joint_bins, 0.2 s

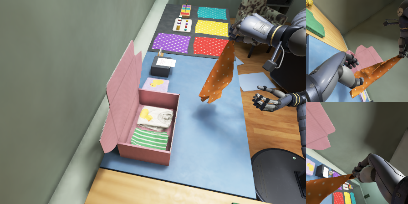R joints 110 -7 -89 60 27 -113 57, 653 -31 1240, 30 -67 -67, 79 -21 57, 0, tips 14 43 124, 22 49 125, 8 51 127, -13 47 121, -28 50 110. L joints 30 6 -75 114 111 102 -20, 482 -12 1015, 94 -31 14, -31 -95 0, 44, tips 15 -17 124, 21 -76 125, 4 -76 125, -12 -77 122, -27 -79 109. Torso joints 652. Base. Camera 812 648 1588, 14 -66 -73, -98 -19 -1

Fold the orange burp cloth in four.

128 128 128 128 128 128 128 0 128 128 128 128 128 128 128 128 128 128 128 128 128 128 128 128 128 128 128 128 128 128 117 128 128 128 128 128 128 128 128 128 128 128 128 128 128 128 128 128 128 128
